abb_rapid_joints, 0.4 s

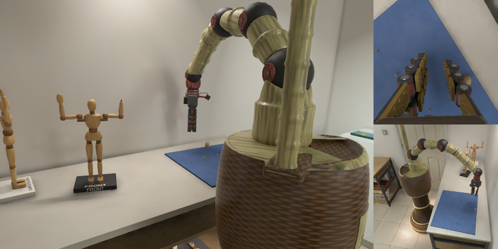R joints 39 49 25 54 0 53 -71, 613 -473 969, -1 1 -100, 52 -85 -1, 26. Torso joints 373. Base. Camera -144 776 1341, 52 -82 -24, -84 -54 3
MoveAbsJ [39.2,49.0,25.1,53.6,0.0,52.6,-70.7], vmax, fine, tool0;
g_MoveTo 26.2;
Set_torso [373.1];
Set_base [0.0,0.0,0.0];

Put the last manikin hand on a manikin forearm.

MoveAbsJ [45.5,60.6,20.3,43.7,0.6,55.4,-75.3], vmax, fine, tool0;
Set_base [-0.1,-0.2,0.0];
